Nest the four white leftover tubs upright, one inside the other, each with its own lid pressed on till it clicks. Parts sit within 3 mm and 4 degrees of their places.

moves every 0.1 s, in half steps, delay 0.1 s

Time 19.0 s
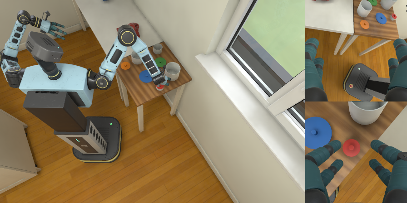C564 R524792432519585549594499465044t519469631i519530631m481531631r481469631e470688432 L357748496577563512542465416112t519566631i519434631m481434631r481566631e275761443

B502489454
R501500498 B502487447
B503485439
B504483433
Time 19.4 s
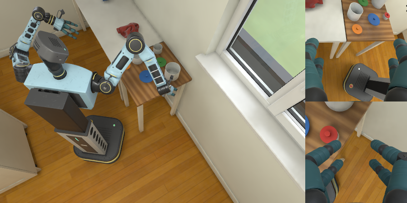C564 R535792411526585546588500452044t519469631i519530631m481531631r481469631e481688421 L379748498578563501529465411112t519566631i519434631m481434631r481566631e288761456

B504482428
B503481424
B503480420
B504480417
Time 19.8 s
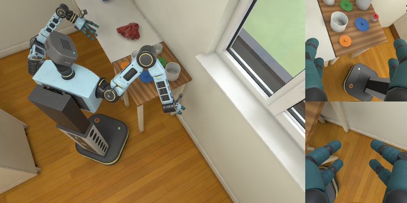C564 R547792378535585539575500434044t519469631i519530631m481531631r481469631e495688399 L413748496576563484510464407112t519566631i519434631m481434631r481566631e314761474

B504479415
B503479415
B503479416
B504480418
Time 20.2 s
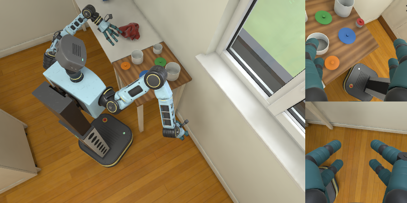C564 R551792337543585529557500418044t519469631i519530631m481531631r481469631e505688371 L450748485570563466486464408112t519566631i519434631m481434631r481566631e348761487

B504480421
B503481425
B503482429
B503484434
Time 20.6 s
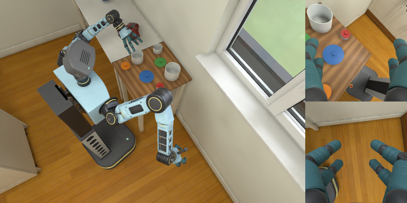C564 R545792300549585519537500407044t519469631i519530631m481531631r481469631e509688342 L480748466560563451466465413112t519566631i519434631m481434631r481566631e383761492

B503486440
B503488448
B502489456
B502491464
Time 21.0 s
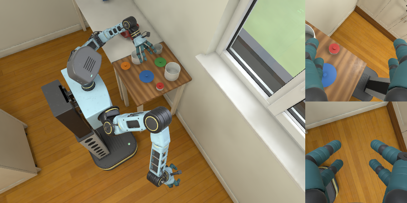C564 R535792274551585511520500402044t519469631i519530631m481531631r481469631e506688321 L499748449551563441452465420112t519566631i519434631m481434631r481566631e409761491

B502493473
B501496482
B500498491
hold
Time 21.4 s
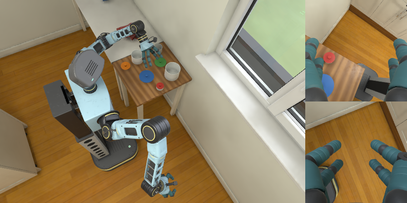C564 R530793263552585507513500401044t519469631i519530631m481531631r481469631e504688310 L507748440547563438446465424112t519566631i519434631m481434631r481566631e422761488

hold
hold
hold
hold
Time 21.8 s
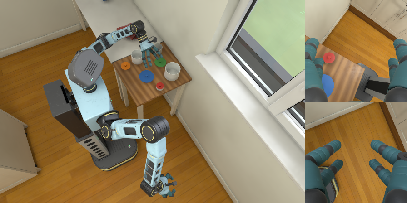C564 R530792263552585507513500401044t519469631i519530631m481531631r481469631e504688310 L507748440547563438446465424112t519566631i519434631m481434631r481566631e422761488

hold
hold
E503500
E519501
E545502
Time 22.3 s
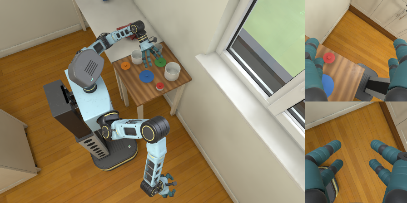C564 R530792263552585507513500401044t519469631i519530631m481531631r481469631e504688310 L507748440547563438446465424112t519566631i519434631m481434631r481566631e422761488

E578503
E609504
E635505
E652506
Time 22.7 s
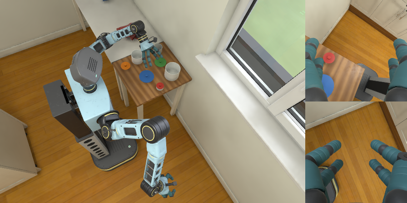C564 R530792263552585507513500401044t519469631i519530631m481531631r481469631e504688310 L507748440547563438446465424112t519566631i519434631m481434631r481566631e422761488

E659506
E656506
E643506
E621505
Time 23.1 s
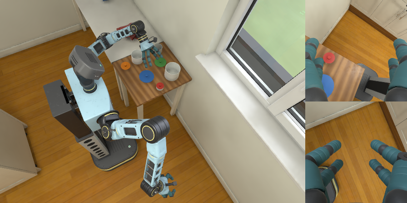C564 R530792263552585507513500401044t519469631i519530631m481531631r481469631e504688310 L507748440547563438446465424112t519566631i519434631m481434631r481566631e422761488

E591503
E556502
hold
hold
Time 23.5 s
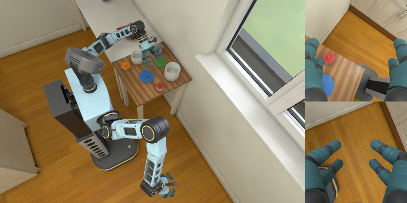C564 R530792263552585507513500401044t519469631i519530631m481531631r481469631e504688310 L507748440547563438446465424112t519566631i519434631m481434631r481566631e422761488

hold
hold
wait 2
L500514500503498501500t500495500i500505500m500505500r500495500
L506534499505496502500t500488500i500512500m500512500r500488500
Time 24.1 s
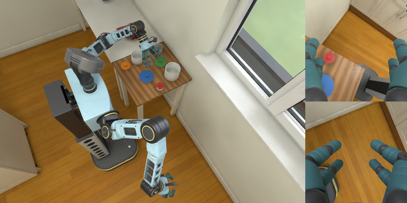C564 R530792263552585507513500401044t519469631i519530631m481531631r481469631e504688310 L507748440547563438446465424112t519566631i519434631m481434631r481566631e422761488

L515566499513494502500t500488500i500512500m500512500r500488500
L522594499519490501500t500489500i500511500m500511500r500489500
L530616497524488503500t500489500i500511500m500511500r500489500
L533624498527486504500t500489500i500511500m500511500r500489500
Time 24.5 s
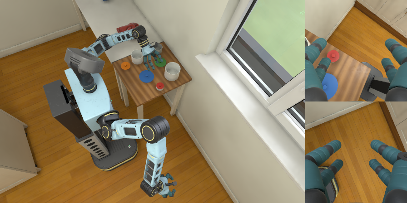C564 R530792263552585507513500401044t519469631i519530631m481531631r481469631e504688310 L510760440548568444449470419087t519551631i519448631m481448631r481552631e421763487

L537628496530484504500t500489500i500511500m500511500r500489500
L537628496530484504500t500489500i500511500m500511500r500489500
L537628496529482503500t500489500i500511500m500511500r500489500
L537628496529484503500t500488500i500511500m500511500r500489500
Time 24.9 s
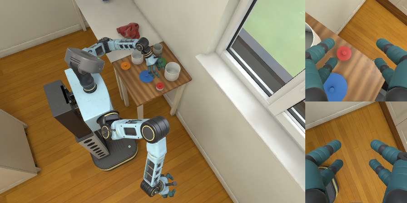C564 R530792263552585507513500401044t519469631i519530631m481531631r481469631e504688310 L516782440550577460457482411060t519537631i519460631m481460631r481540631e421768485

L535628497529484503500t500488500i500512500m500512500r500488500
L530622497527486504500t500494500i500512500m500512500r500488500
L524600498522488502500t500495500i500506500m500506500r500494500e516532471
L515572499516492500500t500498499i500502499m500502499r500498499
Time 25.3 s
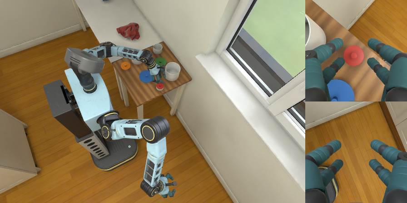C564 R530792263552585507513500401044t519469631i519530631m481531631r481469631e504688310 L523803440551583477465495406035t519525631i519474632m481474632r481526632e424773481

L506540499t500494498i500506498m500506498r500494498
Lt500499500i500502500m500502500r500498500
L498506501
Lt500502501
